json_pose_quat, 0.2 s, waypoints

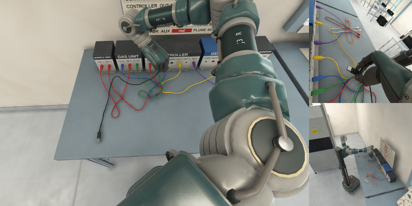R 458 -350 950, -1 -13 -99, -96 -27 4, 7, tips 15 34 125, 24 58 126, 6 55 126, -10 43 56, -22 42 51. Base. Head -37 60. Camera 106 -45 1440, 39 -30 -87, -61 -79 0
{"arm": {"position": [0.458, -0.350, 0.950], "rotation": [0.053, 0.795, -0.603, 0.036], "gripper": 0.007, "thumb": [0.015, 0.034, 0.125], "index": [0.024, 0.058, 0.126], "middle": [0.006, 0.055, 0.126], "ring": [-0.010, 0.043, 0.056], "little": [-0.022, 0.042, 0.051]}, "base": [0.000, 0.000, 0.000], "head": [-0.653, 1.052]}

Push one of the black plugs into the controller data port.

{"arm": {"position": [0.438, -0.387, 0.925], "rotation": [0.051, 0.869, -0.490, 0.044], "gripper": 0.000, "thumb": [0.017, 0.055, 0.118], "index": [0.022, 0.047, 0.122], "middle": [0.006, 0.047, 0.122], "ring": [-0.010, 0.042, 0.056]}, "head": [-0.652, 1.051]}
